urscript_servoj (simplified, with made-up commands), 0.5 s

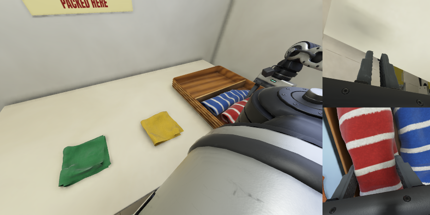R joints 85 134 -92 91 -74 91 -117, 70 -614 68, 7 23 -97, 96 -29 0, 61. L joints 115 79 -104 126 100 -96 46, 328 314 132, -1 0 -100, -3 -100 0, 14. Torso joints 327. Base. Head -43 46. Camera 99 -55 402, 51 -48 -72, -68 -73 0
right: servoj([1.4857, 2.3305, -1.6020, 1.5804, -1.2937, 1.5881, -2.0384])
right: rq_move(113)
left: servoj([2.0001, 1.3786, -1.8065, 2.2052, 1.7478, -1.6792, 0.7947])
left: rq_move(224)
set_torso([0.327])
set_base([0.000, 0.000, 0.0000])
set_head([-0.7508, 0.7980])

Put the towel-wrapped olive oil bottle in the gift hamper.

right: servoj([1.5022, 2.2997, -1.6681, 1.5628, -1.3045, 1.5315, -2.0397])
right: rq_move(132)
set_head([-0.7498, 0.7983])
